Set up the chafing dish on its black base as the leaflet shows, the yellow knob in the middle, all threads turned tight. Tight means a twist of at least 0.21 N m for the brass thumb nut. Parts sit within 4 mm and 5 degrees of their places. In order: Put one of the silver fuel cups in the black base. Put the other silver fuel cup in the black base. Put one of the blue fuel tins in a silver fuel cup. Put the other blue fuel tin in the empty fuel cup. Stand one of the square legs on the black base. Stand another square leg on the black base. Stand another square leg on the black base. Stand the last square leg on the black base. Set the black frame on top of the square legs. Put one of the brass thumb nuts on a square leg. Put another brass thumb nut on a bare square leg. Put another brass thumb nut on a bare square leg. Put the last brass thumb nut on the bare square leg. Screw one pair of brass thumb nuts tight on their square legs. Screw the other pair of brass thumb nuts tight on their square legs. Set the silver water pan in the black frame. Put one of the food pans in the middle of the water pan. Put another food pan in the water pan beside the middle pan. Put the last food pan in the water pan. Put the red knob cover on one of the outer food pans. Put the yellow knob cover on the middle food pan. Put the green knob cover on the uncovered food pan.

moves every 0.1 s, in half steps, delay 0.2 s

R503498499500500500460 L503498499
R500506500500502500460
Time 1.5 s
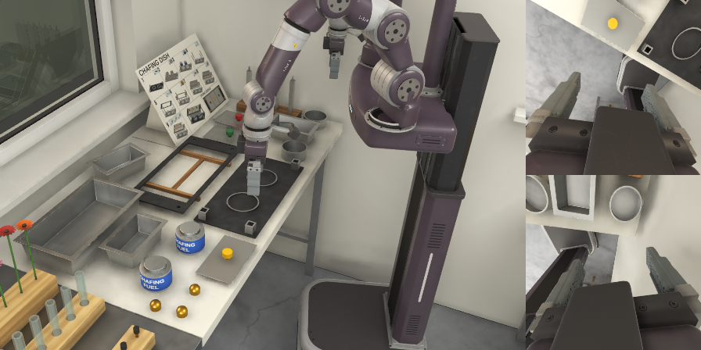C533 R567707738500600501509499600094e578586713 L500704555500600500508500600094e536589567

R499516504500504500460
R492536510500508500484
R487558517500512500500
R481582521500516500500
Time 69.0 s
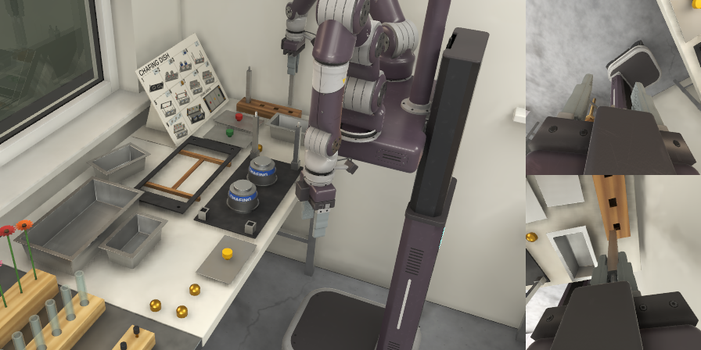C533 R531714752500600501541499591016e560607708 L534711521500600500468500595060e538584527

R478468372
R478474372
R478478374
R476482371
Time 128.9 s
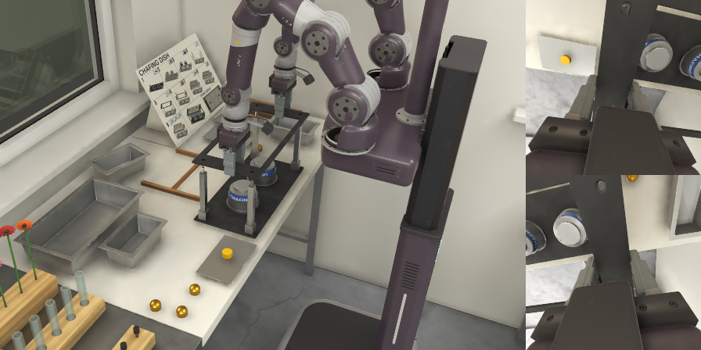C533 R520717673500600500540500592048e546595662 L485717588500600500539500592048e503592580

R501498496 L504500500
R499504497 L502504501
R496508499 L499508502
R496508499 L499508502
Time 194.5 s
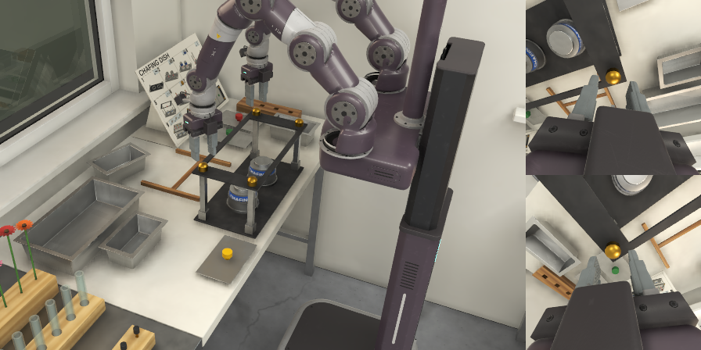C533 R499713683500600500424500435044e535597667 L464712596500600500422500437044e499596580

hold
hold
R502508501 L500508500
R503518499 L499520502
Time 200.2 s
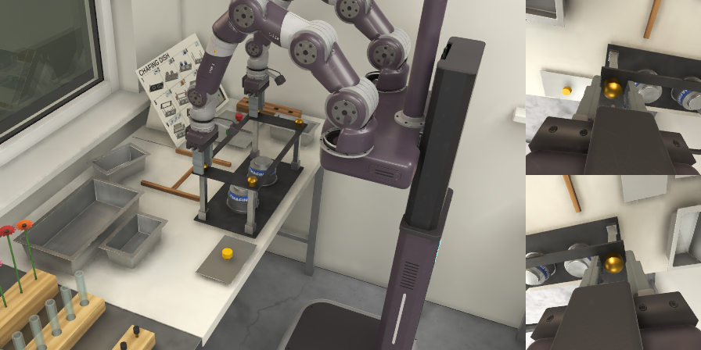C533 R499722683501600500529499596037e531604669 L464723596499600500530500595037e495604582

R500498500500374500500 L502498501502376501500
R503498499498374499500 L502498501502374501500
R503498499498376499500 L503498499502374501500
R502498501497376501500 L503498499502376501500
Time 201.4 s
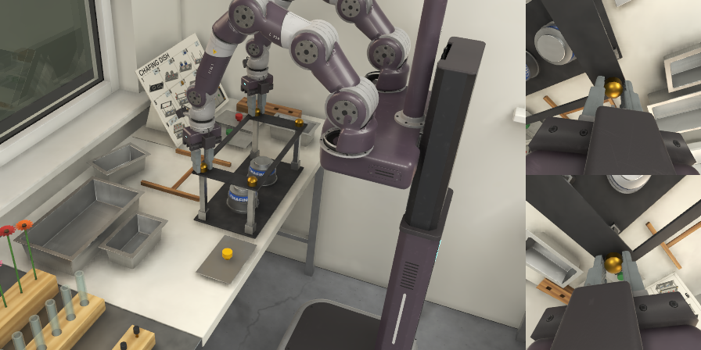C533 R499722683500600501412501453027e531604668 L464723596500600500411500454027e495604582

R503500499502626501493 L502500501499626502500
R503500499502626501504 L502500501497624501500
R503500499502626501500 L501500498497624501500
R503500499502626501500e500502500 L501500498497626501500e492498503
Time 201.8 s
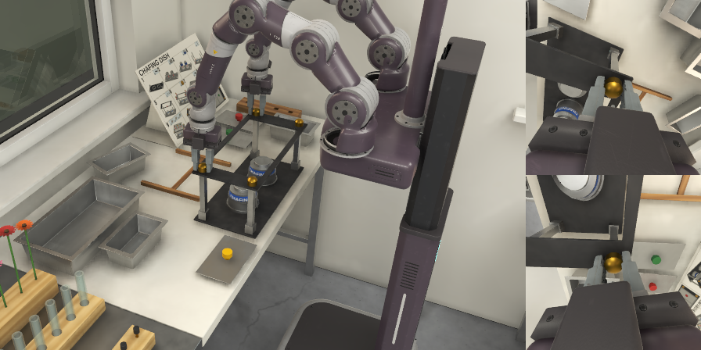C533 R499722683501600501404500529027e531604668 L464723596499600501405499530027e495604582

R503500499502624501500 L501500498500626500500
R503500499502624501500 L500500500500624500500
R503500499502624501500 L500500500499624502500
R503500499500626500500 L502500501497626501500
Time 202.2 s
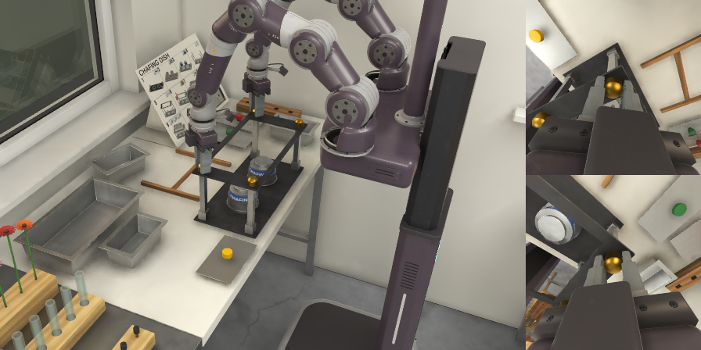C533 R499722683501600501474500596027e531605668 L464723596500600501475499597027e495604582

R502500501500626500500 L503500499497626501500
R502500501503624499500 L501500498497624501500
R503500499503624499500 L501500498499624502500
R503500499503626499500 L501498498497626501500
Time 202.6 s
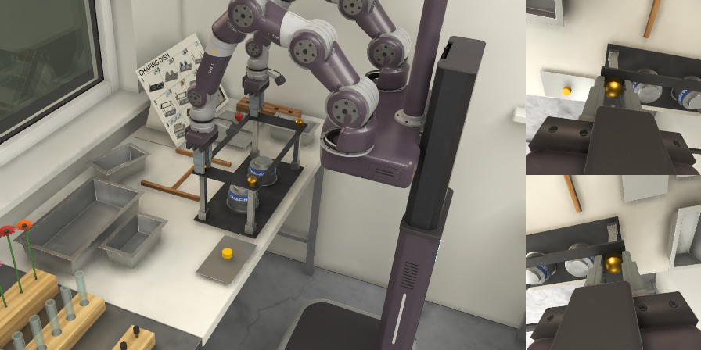C533 R499722683501600499559500581027e531605669 L464723596499600501560500580027e495604582

R503500499502626501500 L501498498497626501500
R502500501502626501500 L500498500497626501500
R502500501502626501500 L500500500499624502504
R502500501502624501500 L500500500499624502500
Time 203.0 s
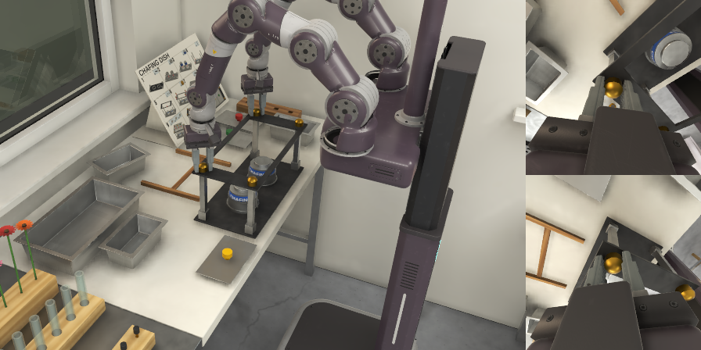C533 R499722683500600500600500504027e531605669 L464723596500600501600500503027e495604582

R502500501502624501500 L500498500499626502500
R500498500502626501500 L502498501499626502500
R500498500502626501500 L503498499499626502500
R500498500502618501500 L503498499499616502500
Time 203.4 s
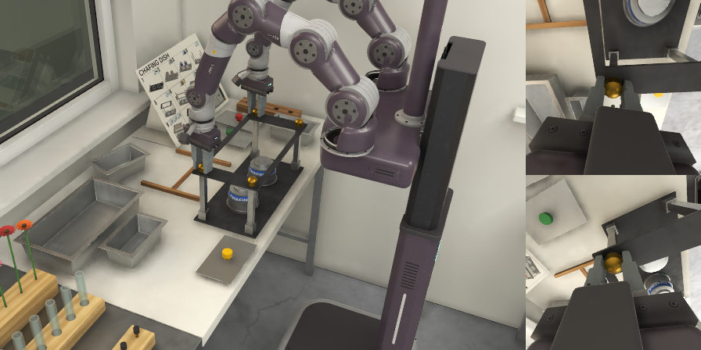C533 R499722683500600499566500425027e532605669 L464723596500600500565500424027e495605582

R502498501502574501500 L503498499499574502500
R502498501502530501500 L503498499500530500500
hold
hold
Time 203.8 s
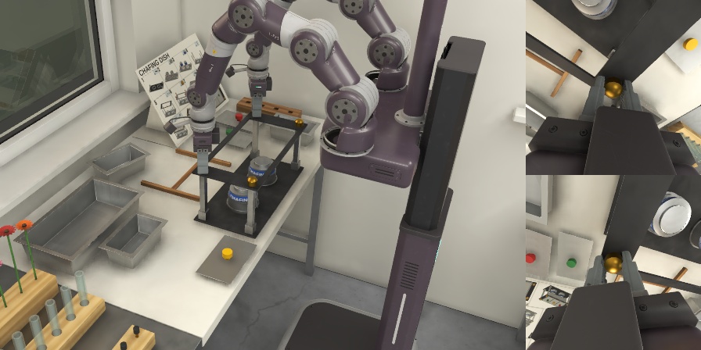C533 R499722683500600500507500400027e532605669 L464723596500600500506500400027e495604582

hold
hold
R503498499500450500510 L502498501500450500510
R503498499500400500500 L502498501500400500500
R503500499500376500500 L501498498500376500500
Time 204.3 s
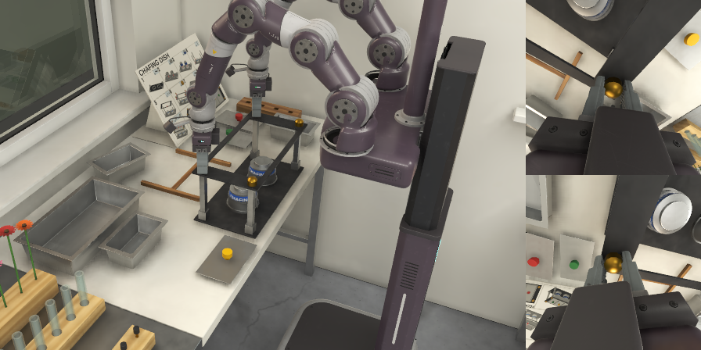C533 R499722683500600500507500400027e532605669 L464723596500600500506500400032e495604582

R503500499500376500500 L501498498502376501500
R503498499498374499500 L501500498502376501500
R503498499498374499500 L503500499500376500500
R502498501500374500500 L503498499500374500500
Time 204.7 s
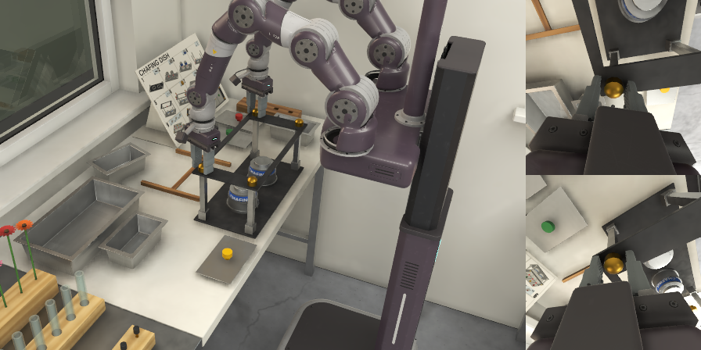C533 R499723683500600500587500450037e532605668 L463723596499600500586501449037e495604582

R502498501500376500500 L502498501500374500500
R503498499498376499500 L503498499500374500500
R501498498498376499500 L503498499503376499500
R500500500500374500500 L503498499502376501500
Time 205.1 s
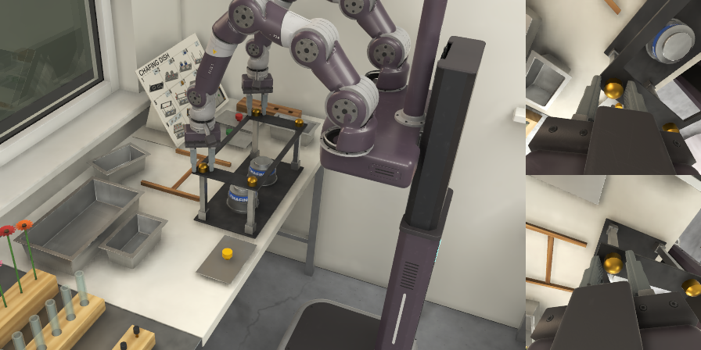C533 R500722683501600500593499537037e532605668 L464723596500600499593501536037e495605582

R500498500500374500500 L503498499500374500500
R503498499498376499500 L502498501500374500500
R503498499498376499500 L502498501502376501500
R502498501500376500500 L503498499502376501500
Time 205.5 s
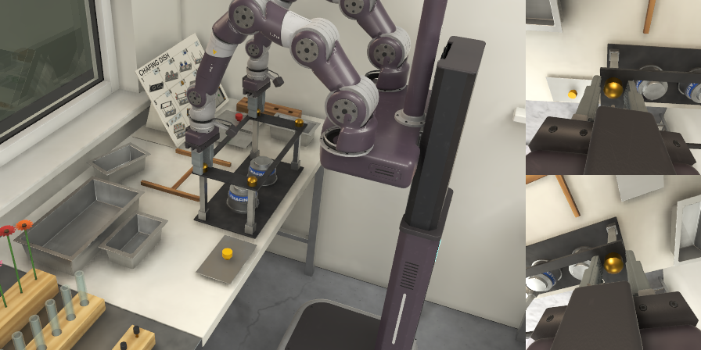C533 R499723683501600501539499592037e532605668 L464723596500600499540501592037e495605582

R502498501500374500500 L501498498502374501500
R503498499500374500500 L501498498500374500500
R501498498498376499500 L503498499501376498500
R501498498498376499500 L502500501502376501500
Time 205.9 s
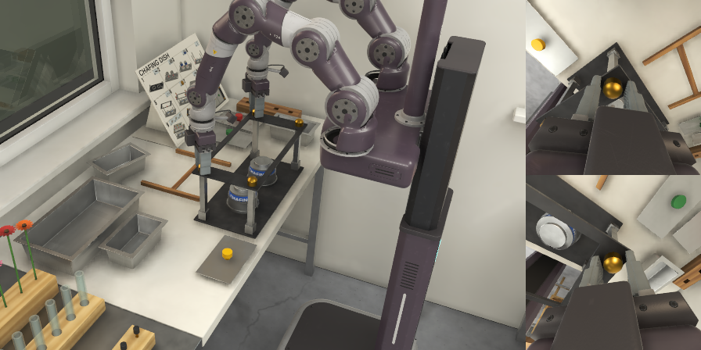C533 R499723683500600501443499582037e532605668 L464723596500600500444500583037e495605582

R503498499500374500500 L502500501502374501500
R503498499500374500500 L503498499502374501500
R503498499498376499500 L503496499500376500500
R503500499498376499500 L501498498500376500500
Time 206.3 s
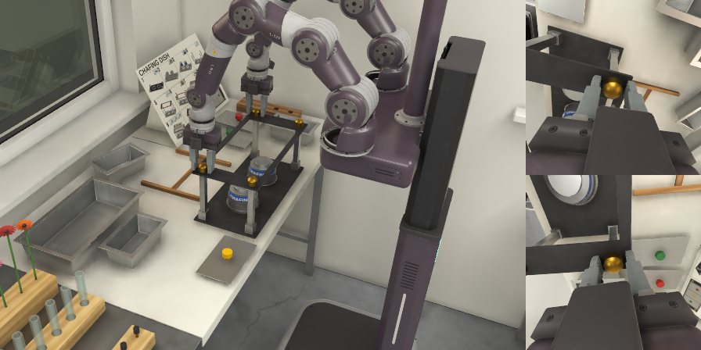C533 R499722683500600501402500518037e532605668 L464723596500600500402500519037e495605582

R502500501499392502484 L500500500500392500483
R500498500499474502500 L503500499500474500500
R503498499500564500500 L503498499500564500500
R503498499502614501500 L503498499500614500500
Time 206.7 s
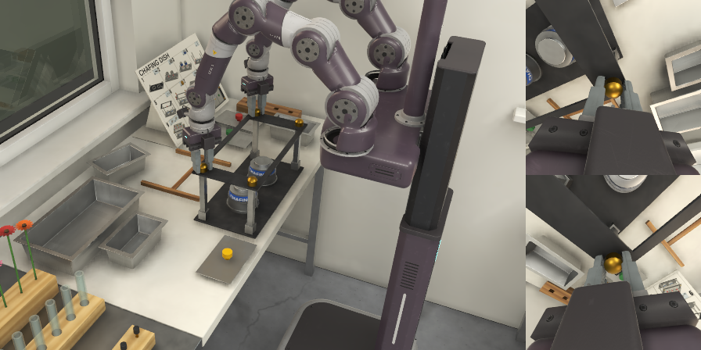C533 R499723683500600500417500444027e532605668 L464723596500600500417500444027e495605582

R503498499502626501493 L503498499500626500500
R503498499502626501504 L503498499500626500500
R502498501500624500500 L503498499500626500500
R502498501500624500500 L503498499500626500500
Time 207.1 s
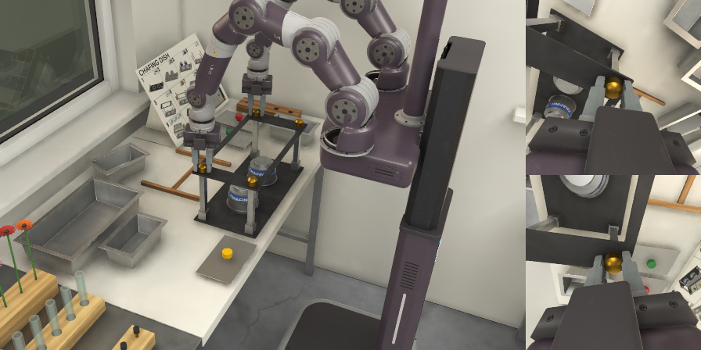C533 R499723683500600501402500518027e532605668 L464723596500600500402500519027e495605582

R503498499502626501500 L503498499499624502500
R503498499502626501500 L501498498499624502500
R501498498502626501500 L500498500497626501500
R502498501502626501500e500502500 L500498500498626499500e492498505
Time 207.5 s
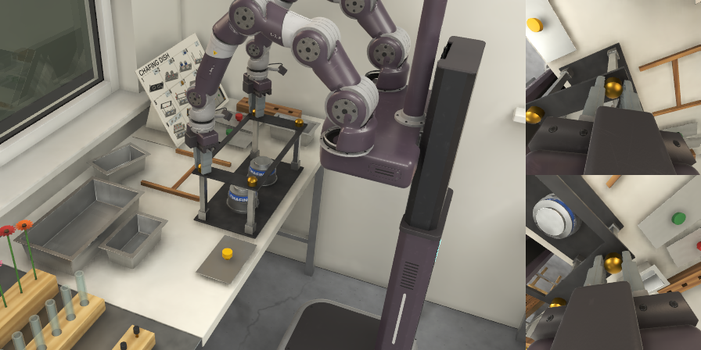C533 R500723683500600501453499588027e532605668 L464723596500600500453500588027e496605582

R502498501502624501500 L503498499498626499500
R502498501502624501500 L501498498499626502500
R502498501502626501500 L503498499499626502500
R502498501502626501500 L503498499497624501500
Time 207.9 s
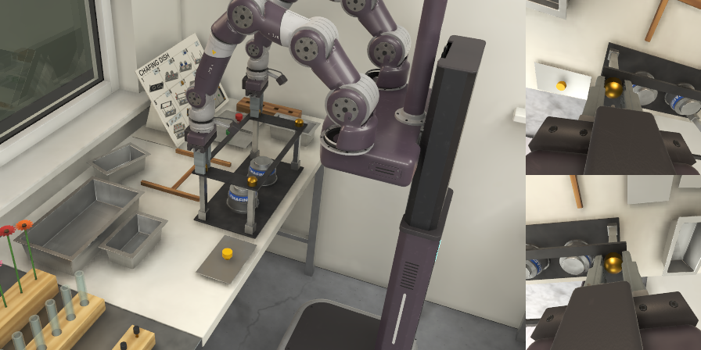C533 R499723683501600500549500587027e532606668 L464724596500600501551499586027e495605582

R503498499502624501500 L501498498497624501500
R503498499502624501500 L501498498499626502500
R503498499502624501500 L500498500499626502500
R503498499502626501500 L500498500499624502500
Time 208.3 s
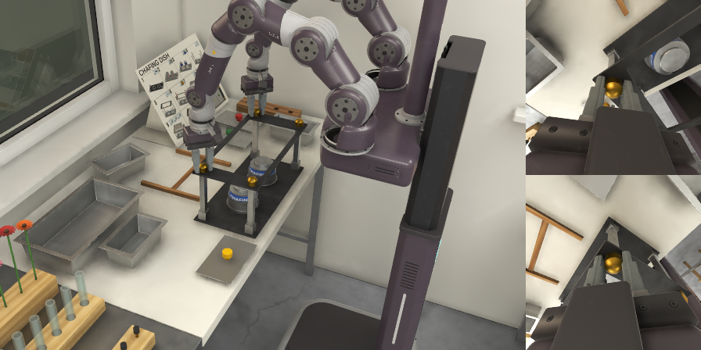C533 R499723683500600500599500516027e532606668 L464724596501600500599499514027e495605582

R503498499500626500500 L500498500499624502500
R502498501500626500500 L500498500501626503500
R502498501500626500500 L500498500501626503500
R502498501503626499500 L502498501501626503500
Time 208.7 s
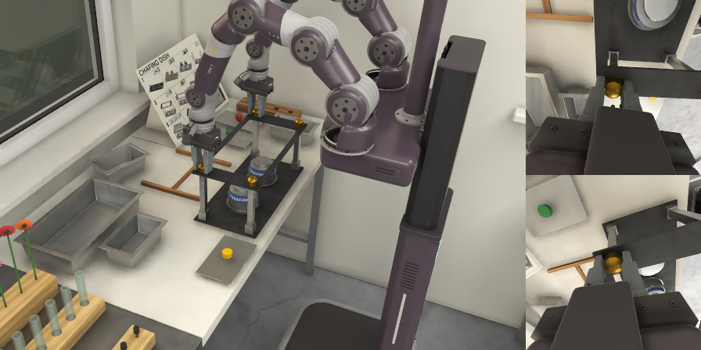C533 R499723683500600500574500432027e532606668 L464724596501600500573499432027e495605582

R503498499503616499500 L502498501501616503500
R503498499502574501500 L503498499501574503500
R503498499500530500500 L503498499502530501500
hold
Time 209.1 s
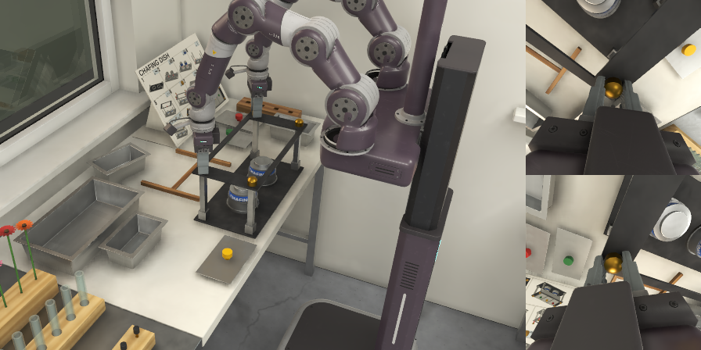C533 R499723683500600500507500400027e532606668 L464724596500600500506500400027e495605582

R502498501500500500500
L502498501
hold
hold
L501498503
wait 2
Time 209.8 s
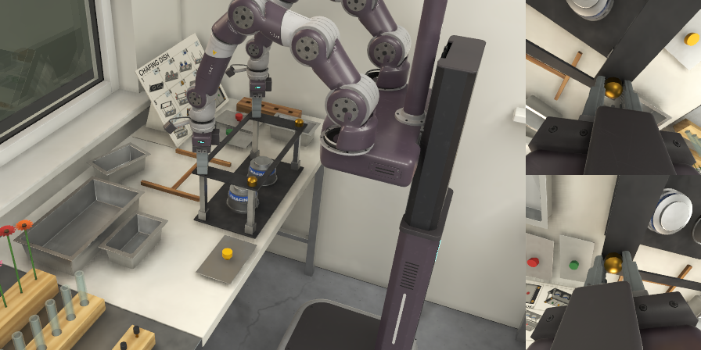C533 R499723683500600500504500400027e532606668 L464724596500600500503500400027e495605582

hold
R503498499500450500510 L502498501502450501510
R503498499500400500500 L502498501502400501500
R503498499500376500500 L502498501502376501500
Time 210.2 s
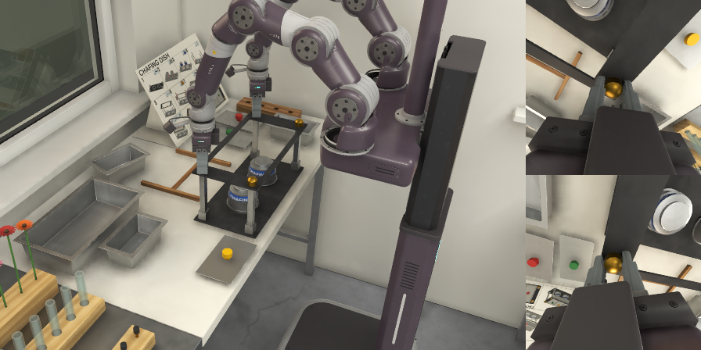C533 R499723683500600500507500400029e532606668 L464724596500600500506500400027e495605582

R503498499500376500500 L503498499503376499500
R501498498500376500500 L503498499501376498500
R500498500498376499500 L503498499501376498500
R502498501498374499500 L502498501500374500500
